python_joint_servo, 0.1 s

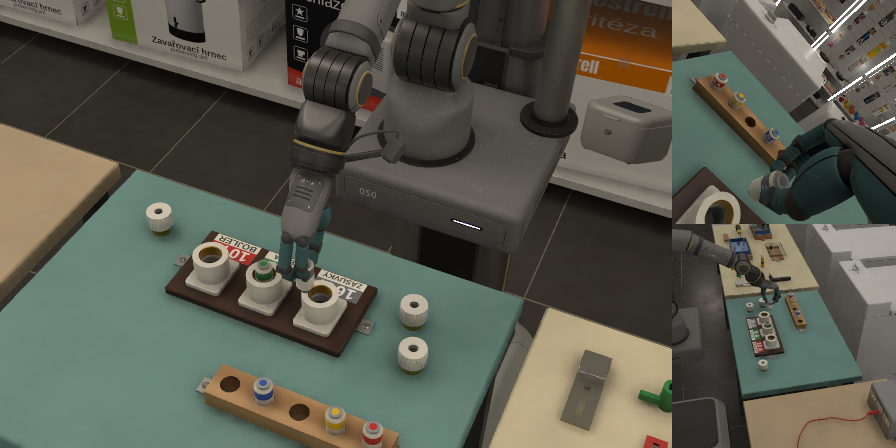R joints -1 -2 -2 122 1 23 -1, 478 9 974, 1 0 -100, 100 0 1, 14, tips 13 25 104, 18 51 105, 3 52 105. Torso joints 499. Base. Camera 1153 365 1775, -65 -31 -69, -43 90 0
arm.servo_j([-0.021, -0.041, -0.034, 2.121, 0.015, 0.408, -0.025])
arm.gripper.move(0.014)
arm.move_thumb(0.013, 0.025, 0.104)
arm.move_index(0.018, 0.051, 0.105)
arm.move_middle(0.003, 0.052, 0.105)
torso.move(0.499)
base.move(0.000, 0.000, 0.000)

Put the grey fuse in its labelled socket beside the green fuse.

arm.servo_j([-0.026, -0.103, -0.018, 2.232, -0.019, 0.366, 0.022])
arm.gripper.move(0.000)
arm.move_thumb(0.014, 0.040, 0.100)
arm.move_index(0.017, 0.044, 0.102)
arm.move_middle(0.004, 0.045, 0.102)
